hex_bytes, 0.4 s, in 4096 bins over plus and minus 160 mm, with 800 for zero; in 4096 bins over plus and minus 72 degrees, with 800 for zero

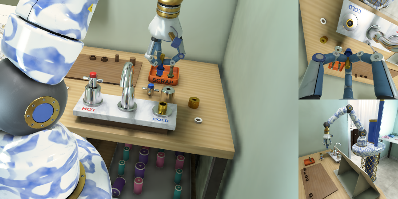R 69 354 787, 1 99 14, -96 -3 27, 7, tips 0 -12 132, 10 5 131, -9 5 130. Base. Camera 1372, 5 52 85, 100 -10 0

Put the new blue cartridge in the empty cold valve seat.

A856A78C581484081DFFF8007ED80882180881F7C7811828800800800
